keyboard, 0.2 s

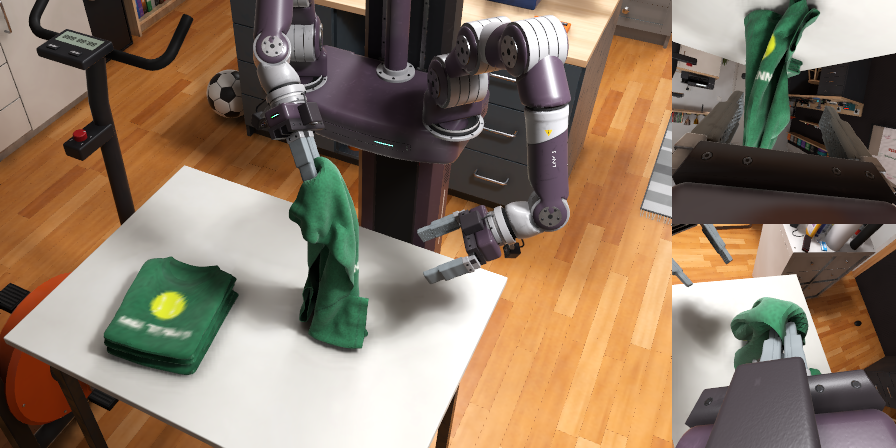R -53 807 967, 31 65 -70, -55 -47 -68, 7. L 155 958 919, -88 47 -2, 3 1 -100, 94. Base. Camera 1984, -1 69 72, 100 1 0

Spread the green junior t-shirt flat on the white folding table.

R> d3 r1 w1 k2 q6 j6 x1 L> a1 r5 s5 e2 j1
